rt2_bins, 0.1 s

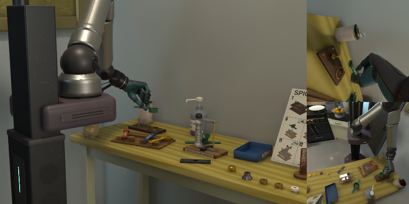R 499 223 881, 28 -58 -76, 93 36 7, 3, tips 15 32 124, 16 57 126, 6 44 65, -10 43 57, -22 41 52. Base. Camera -663 -1308 1281, 60 77 -19, 79 -62 0

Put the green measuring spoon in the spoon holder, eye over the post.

0 130 130 120 128 128 120 255 128 128 128 128 128 128 128 128 128 128 128 128 128 128 128 128 128 128
